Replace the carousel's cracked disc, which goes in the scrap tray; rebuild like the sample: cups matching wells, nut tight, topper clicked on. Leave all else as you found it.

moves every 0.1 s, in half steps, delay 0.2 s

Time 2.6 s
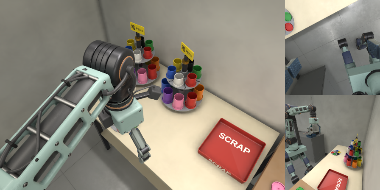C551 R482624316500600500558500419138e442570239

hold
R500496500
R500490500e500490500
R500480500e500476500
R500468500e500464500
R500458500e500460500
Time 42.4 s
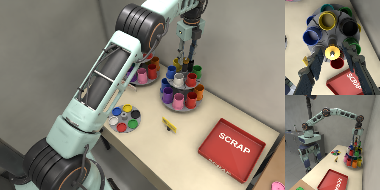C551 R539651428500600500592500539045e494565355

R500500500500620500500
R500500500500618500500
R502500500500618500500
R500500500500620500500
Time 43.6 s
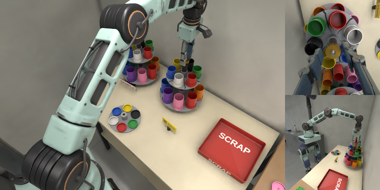C551 R539651428500600500426500432045e483566362

R502500500500610500473
R500500500500574500500
R500500500500532500500
R500500500500510500500
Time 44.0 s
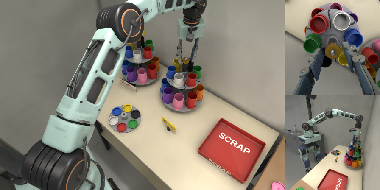C551 R539651428500600500400500508041e481567364

hold
hold
hold
hold
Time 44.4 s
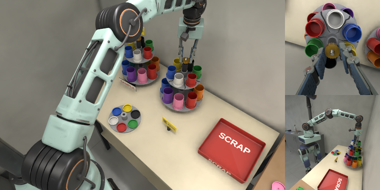C551 R539651428500600500401500516030e481567364

R502498500500452500500e500502500
R500498500500406500500
R502498500500392500500
R502498500500388500500
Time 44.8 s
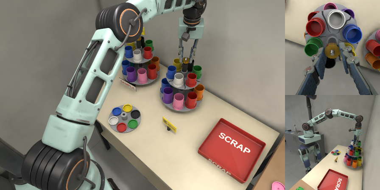C551 R539651428500600500400500502030e481567364

R502498500500388500500
R502498500500390500500
R502498500500388500500
R502498502500390500500
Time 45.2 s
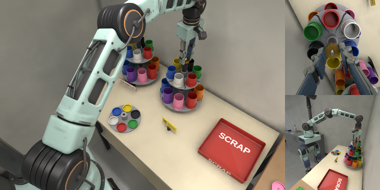C551 R539651428500600500438500421030e484565361

R504498501500390502500
R502496502500390500500
R502496502500390500500
R503496503500390500500
